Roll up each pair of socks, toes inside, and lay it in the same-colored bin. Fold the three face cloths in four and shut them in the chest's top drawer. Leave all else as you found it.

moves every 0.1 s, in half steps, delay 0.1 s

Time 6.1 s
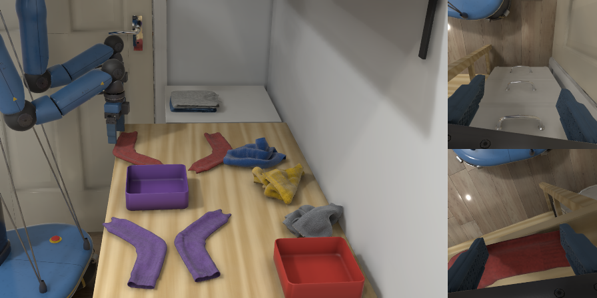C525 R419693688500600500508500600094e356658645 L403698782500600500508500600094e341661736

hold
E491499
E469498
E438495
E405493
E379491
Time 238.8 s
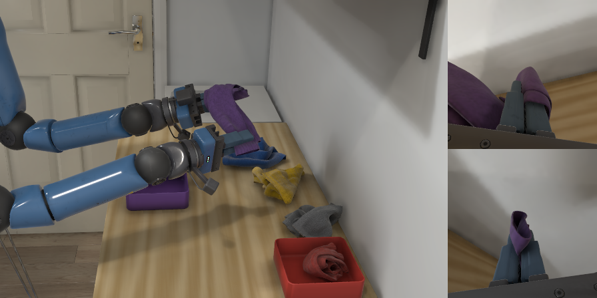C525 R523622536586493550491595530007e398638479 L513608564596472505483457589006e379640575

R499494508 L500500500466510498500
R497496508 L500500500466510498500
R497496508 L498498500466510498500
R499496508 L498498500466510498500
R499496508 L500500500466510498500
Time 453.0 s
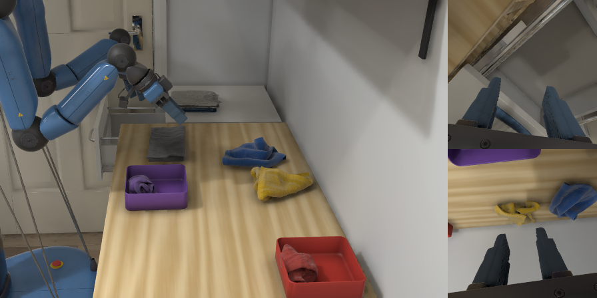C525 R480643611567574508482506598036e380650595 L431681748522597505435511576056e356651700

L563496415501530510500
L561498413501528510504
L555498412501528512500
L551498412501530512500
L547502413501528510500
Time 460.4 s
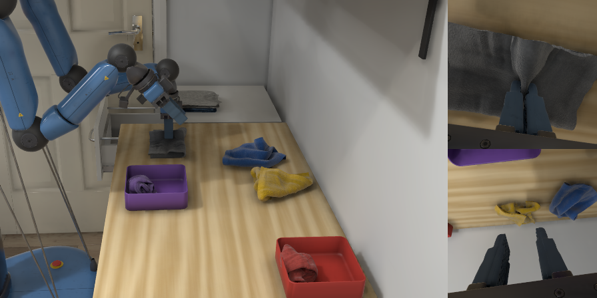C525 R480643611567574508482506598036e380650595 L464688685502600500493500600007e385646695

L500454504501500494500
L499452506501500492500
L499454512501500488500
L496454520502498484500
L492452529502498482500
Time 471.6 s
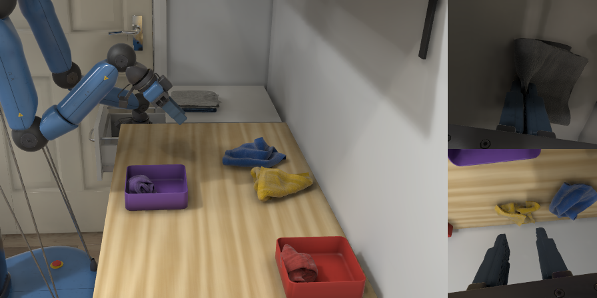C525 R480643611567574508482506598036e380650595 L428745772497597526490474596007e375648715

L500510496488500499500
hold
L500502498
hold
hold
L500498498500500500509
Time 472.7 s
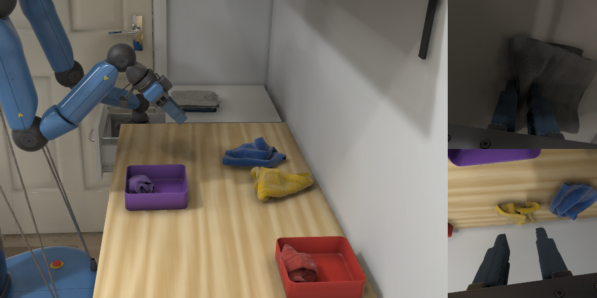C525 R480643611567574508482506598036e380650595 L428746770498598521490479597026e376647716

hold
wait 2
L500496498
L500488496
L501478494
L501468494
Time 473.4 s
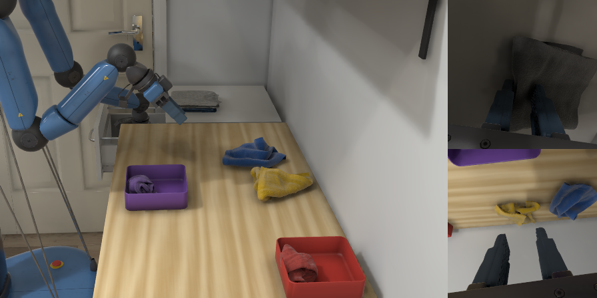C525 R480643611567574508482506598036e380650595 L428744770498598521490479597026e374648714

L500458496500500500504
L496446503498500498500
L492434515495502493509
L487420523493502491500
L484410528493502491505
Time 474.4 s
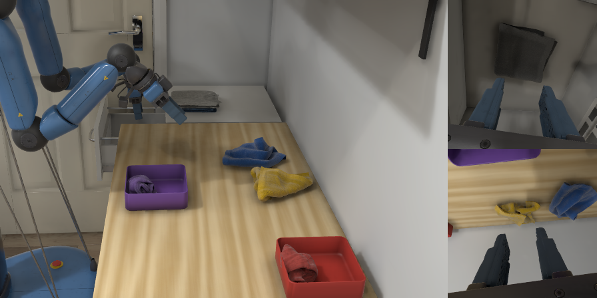C525 R480643611567574508482506598036e380650595 L426704776512599512490490599050e365650711

L508448503497500494500
L506474501497500496500
L502492500
hold
hold
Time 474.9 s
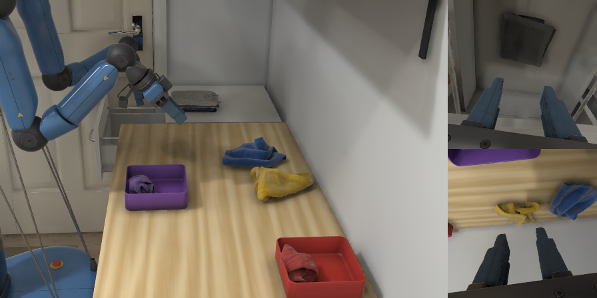C525 R480643611567574508482506598036e380650595 L427695776516598509490493599050e366650712

L510482487500502496500
L522460472499504494497
L534440456497504490500
L545428443498506486500
L550430436498508486496
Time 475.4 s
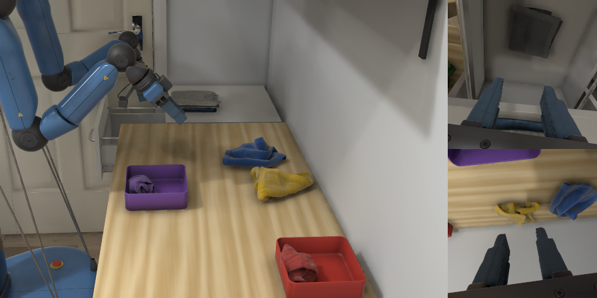C525 R480643611567574508482506598036e380650595 L433684769523597508492494600047e366650710

L554438436496508485496
L558452437496510485500
L560466435498510488500
L565474431497512492500
L567478430497514494500
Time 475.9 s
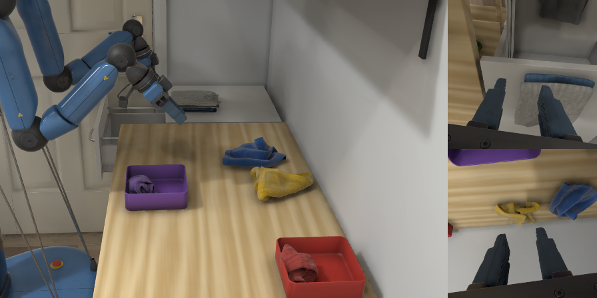C525 R480643611567574508482506598036e380650595 L449671751535594503500497600043e369650709

L571480428497512494500
L576482427497512494497
L577484429497514494500
L579486429499514494500
L581488429499512494500
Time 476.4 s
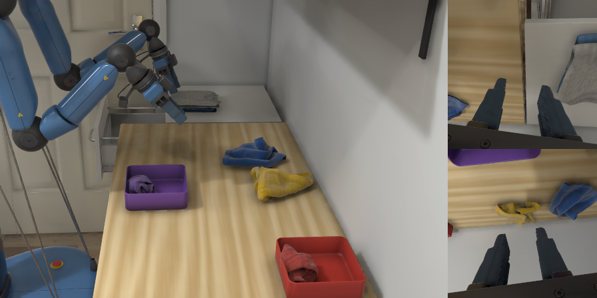C525 R480643611567574508482506598036e380650595 L470666731540592496513499599043e381647708

L583490430497512494497
L583492434497512494500
L583494436497512494500
L582498440497512496500
L584500442495512495500
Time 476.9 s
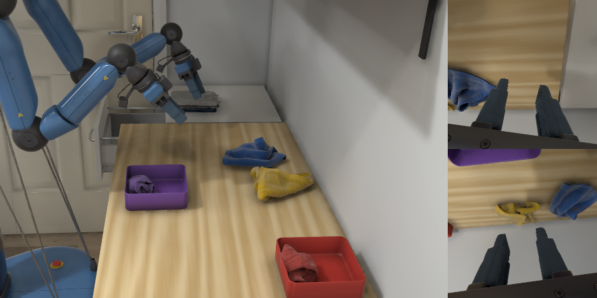C525 R480643611567574508482506598036e380650595 L493664712544589489524500597038e396641706

L586500442495512495500
L586502444494512497500
L587504448494512497500
L587506450494512497500
L587508452494512497500
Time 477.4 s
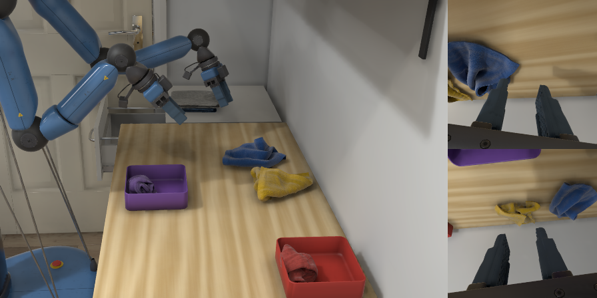C525 R480643611567574508482506598036e380650595 L517665696544588479536504593038e415628703

L584510456497512496500
L571508464497508496500
L554506474496506498500
L530504488
L510500499
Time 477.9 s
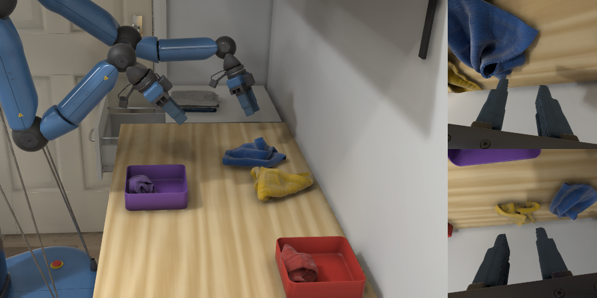C525 R480643611567574508482506598036e380650595 L536667685543586472544507590038e431609700

hold
hold
hold
hold
R500502500 L500504502
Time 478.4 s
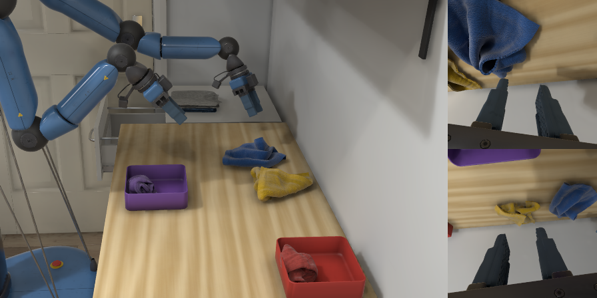C525 R480643611567574508482506598036e380650595 L537667685544586472544507590038e431609700

R500512500e502512500 L500514502e500514500
R500528500e502530500 L500526500e500530500
R500542500e500540500 L500542500e500540500
R500550500e494542499 L500550500e502540500
R500550500e494542499 L500550500e502538500
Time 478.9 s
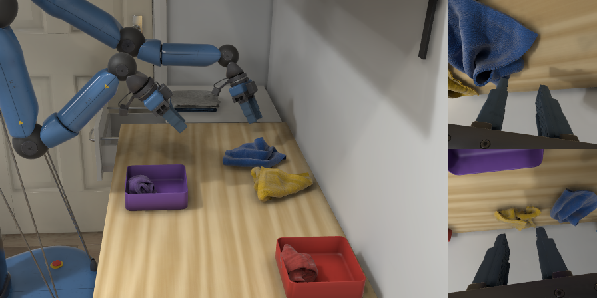C525 R480652611567574508482506598036e379658595 L537677685544586472543507590038e432616700

R498542500e498540500 L500542500e500540500
R498538500e502540500 L498538500e500540500
R500536500e504540500 L498536500e500542500
R500528500e510540501 L500526500e498544500
Re510524501 L500512500e498526500
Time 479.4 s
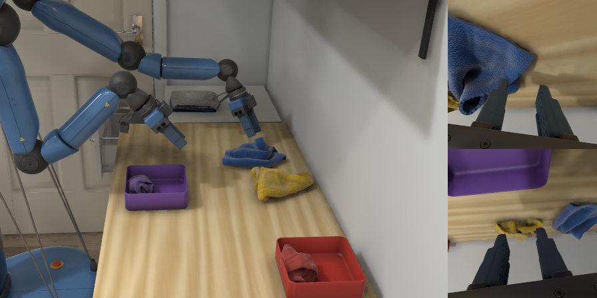C525 R480663611567574508482506598036e380670595 L537687685544586472544507590038e431628700

hold
hold
hold
hold
L502508496500504500500
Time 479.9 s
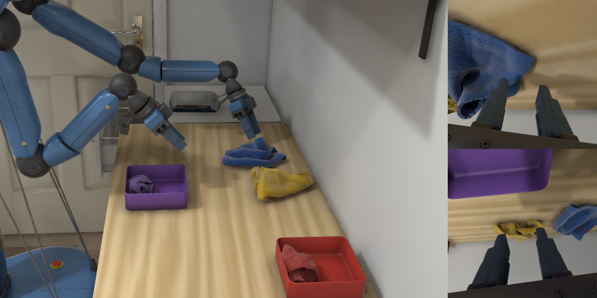C525 R480663611567574508482506598036e380670595 L537687685544586472544507590038e431629700

L503518494500508500500
L503524492500510500500
L503526494500512500500
L502522496500508500500
L498516500e528436501
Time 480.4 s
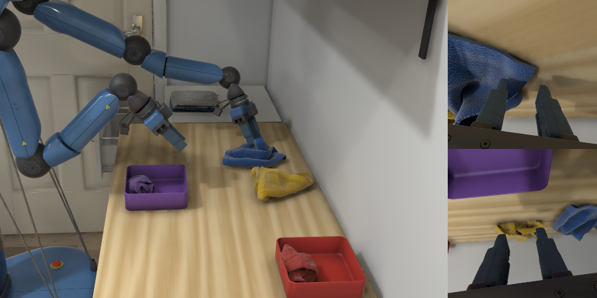C525 R480663611567574508482506598036e380670595 L537693684541586469551507586038e436621701

L496510500e514468500
L496506501e500498500
Le498506500
hold
hold
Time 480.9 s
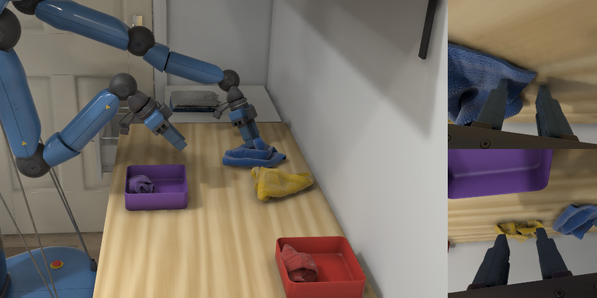C525 R480663611567574508482506598036e380670595 L537695684541586469551507586038e439613701

L500500500
hold
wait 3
L500500500500500500495
L500500498
hold
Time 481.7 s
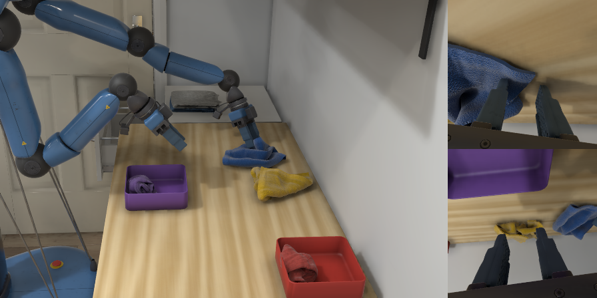C525 R480663611567574508482506598036e380670595 L537695684541586469551507586038e439614701

hold
hold
hold
L500500500500500500494
L500500498
L499500496500500500495e496516498
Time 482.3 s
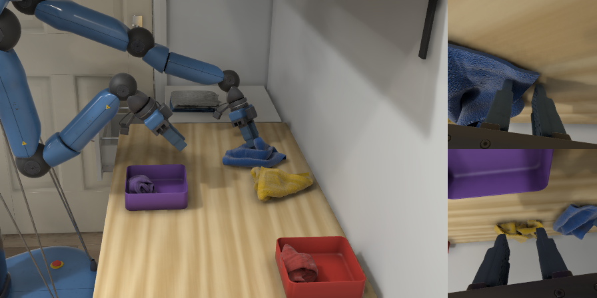C525 R480663611567574508482506598036e380670595 L537695684541586469551507586027e439614701

L499500496e490522497
L499500496500500500493e490524497
L497498496e490526497
L497500496500500500495e490522497
L497500496
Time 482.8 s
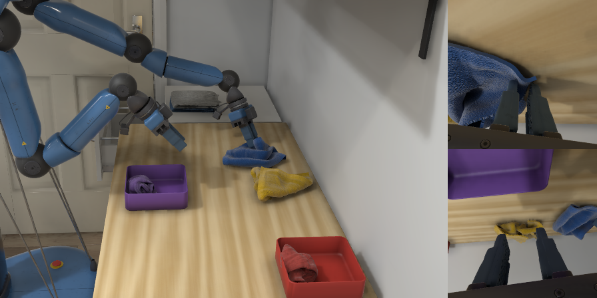C525 R480663611567574508482506598036e380670595 L536695683541586469551507586010e436621700

L499500496500500500497
L499500496
L497500496500502500495
L497500496
L499500496
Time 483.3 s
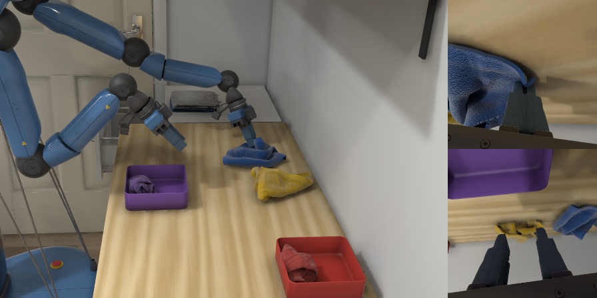C525 R480663611567574508482506598036e380670595 L536695682541586468552507585003e435623700

L499500496
hold
hold
L498498500
hold
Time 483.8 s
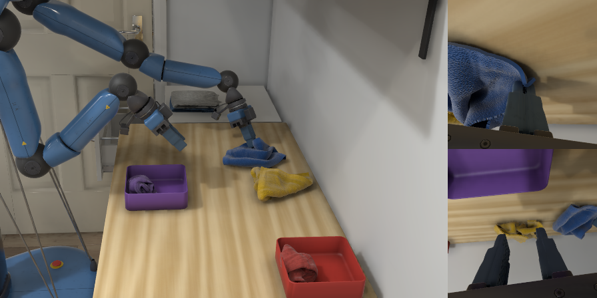C525 R480663611567574508482506598036e380670595 L536695681541586468552507585003e434624699

hold
hold
R500496500 L500496500
R500488500e502488500 L500488500e500488500
R500474500e500472500 L500476500e500472500
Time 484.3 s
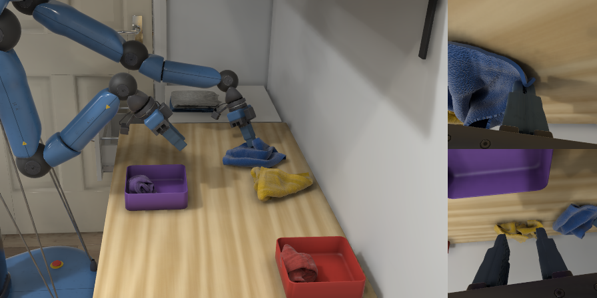C525 R480662611567574508482506598036e381670595 L535694681541586468552507585003e434624699

R500462500e500462500 L500460500e498464500
R498454500e504460500 L498452500e496468500
R498450500e508460501 L498450500e494470499
R500456500e506460501 L500456500e496466500
R500464500e500462500 L500464500e500462500
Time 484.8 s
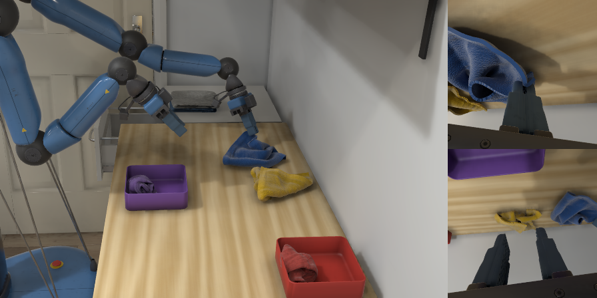C525 R480650611567574508482506598036e382659595 L536681681541586468552507585003e433614699

R500464500e500462500 L500464500e500462500
R498464500e498462500 L500464500e500462500
R498462500e500462500 L498462500e498464500
R500462500e500460500 L498460500e498464500
R500460500e500460500 L500462500e500460500
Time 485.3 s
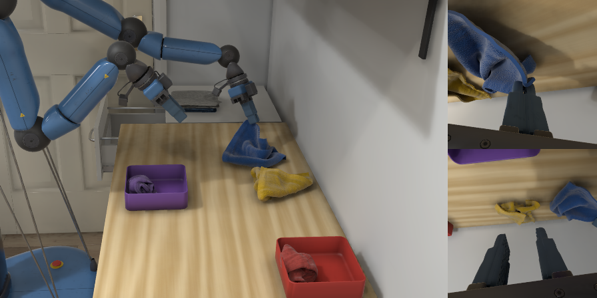C525 R480640611567574508482506598036e382651595 L536672681541586468552507585003e433606699

R500462500e500462500 L500464500e500460500
R500464500e500462500 L500462500e498464500
R500464500e500462500 L500462500e498464500
R498464500e500462500 L500464500e500464500
R498466500e498464500 L500466500e500462500
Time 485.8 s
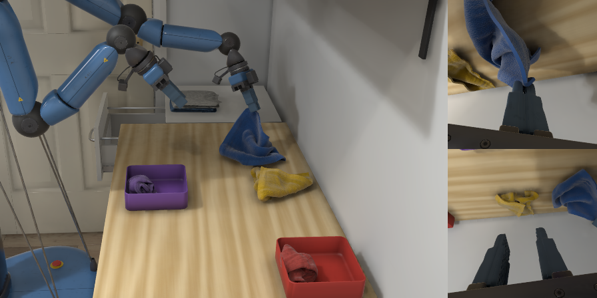C525 R480630611567574508482506598036e382640595 L536662681541586468552507585003e433596699

R500474500e492464499 L498474500e502458500
R500486500e492474499 L500486500e504466500
Re496490500 Le502486500
R500500500
hold
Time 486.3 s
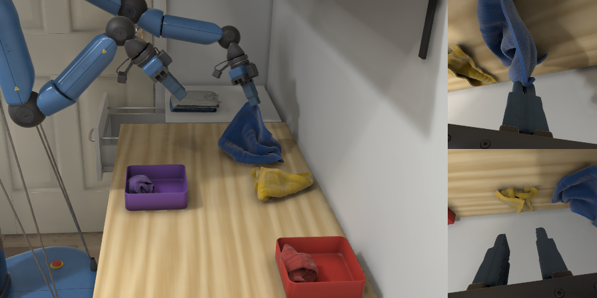C525 R480626611567574508482506598036e380633595 L535658681541586468552507585003e434587699

L500498500
hold
hold
L490492501500496500500
L477484503502494500500
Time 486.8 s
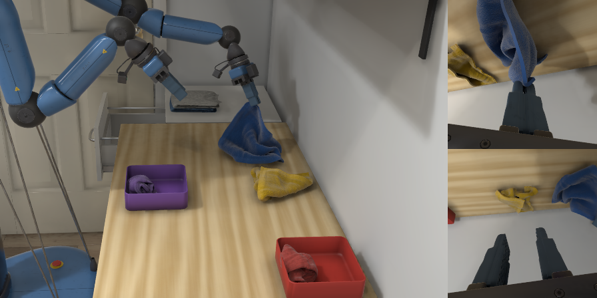C525 R480626611567574508482506598036e380633595 L535657681541586469551507586003e432590699

L463478507504490499500
L453470508504488499500
L444468509502486498500
L440464511502484500500
L438462510504482500500
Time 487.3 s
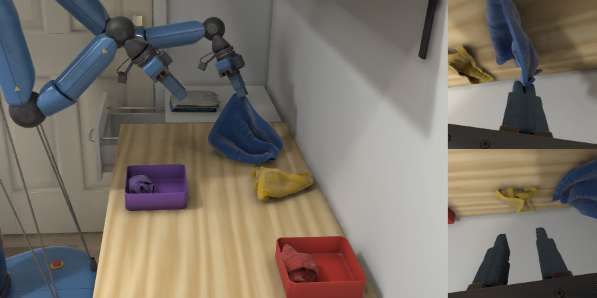C525 R480626611567574508482506598036e380633595 L523650683545586476541504591003e419607698

L440462511506482501500
L440464511504484500500
L438464510504484499500
L438462510504482499500
L438462510504482500500
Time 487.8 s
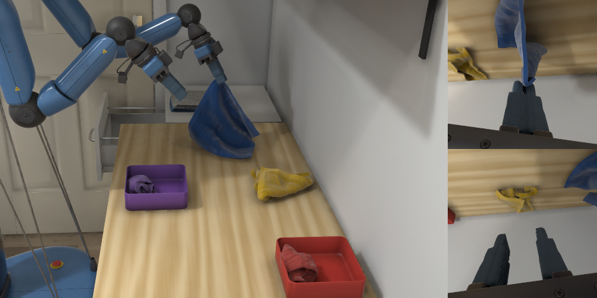C525 R480626611567574508482506598036e380633595 L505638686549586488524500597003e403620697

L444466509504484500500
L457474507504488500500
L473484505502492500500
hold
hold
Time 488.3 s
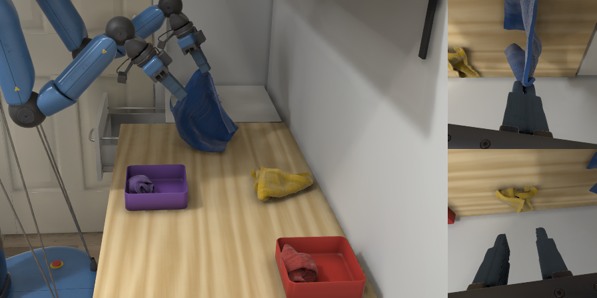C525 R480626611567574508482506598036e380633595 L494632688550586494515498599003e397623696

L500500500
L500498500
hold
hold
hold
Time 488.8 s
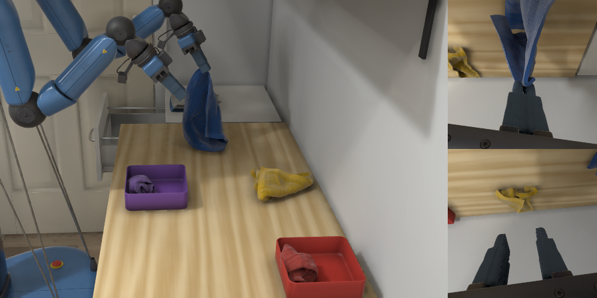C525 R480626611567574508482506598036e380633595 L495632688550586494515498599003e397623696

hold
hold
hold
hold
L498500500502498500500
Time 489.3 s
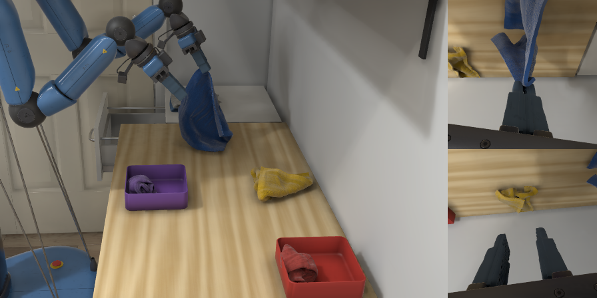C525 R480626611567574508482506598036e380633595 L495632688550586494515498599003e397623696

hold
L500498500
L500498500
hold
hold
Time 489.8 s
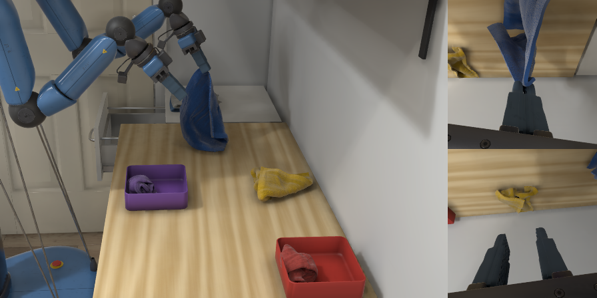C525 R480626611567574508482506598036e380633595 L495632688550587496515497599003e397623696

hold
hold
hold
hold
hold
